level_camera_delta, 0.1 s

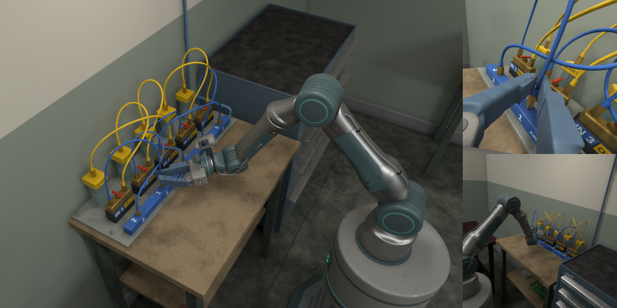R -203 953 867, -97 13 -19, -20 -7 98, 7. Base. Camera 1051, 2 70 71, 100 -3 0

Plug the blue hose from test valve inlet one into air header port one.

R500509499501500499493 B500500500
